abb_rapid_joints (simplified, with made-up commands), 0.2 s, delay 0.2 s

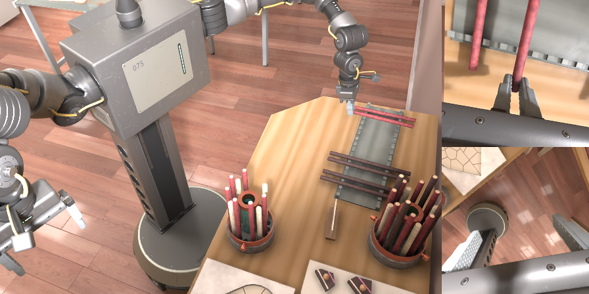R joints -13 140 18 102 -75 46 123, 419 -479 1249, 0 0 -100, 0 -100 0, 110. L joints 95 73 -119 101 -57 -11 -45, 456 544 867, 19 5 -98, 32 -95 1, 13. Torso joints 765. Base. Camera 901 -459 1813, -53 44 -73, 71 70 -10
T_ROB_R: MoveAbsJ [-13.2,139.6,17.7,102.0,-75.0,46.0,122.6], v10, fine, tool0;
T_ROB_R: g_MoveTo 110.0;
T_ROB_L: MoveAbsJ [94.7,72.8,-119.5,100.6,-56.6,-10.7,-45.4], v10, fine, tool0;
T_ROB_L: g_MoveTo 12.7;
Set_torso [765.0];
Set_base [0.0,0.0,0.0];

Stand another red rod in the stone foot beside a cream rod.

T_ROB_R: MoveAbsJ [-13.1,139.9,17.5,102.0,-74.8,46.2,122.6], v10, fine, tool0;
T_ROB_L: MoveAbsJ [102.1,63.5,-117.0,102.5,-70.6,5.6,-28.8], v300, fine, tool0;
T_ROB_L: g_MoveTo 0.0;
Set_torso [764.1];
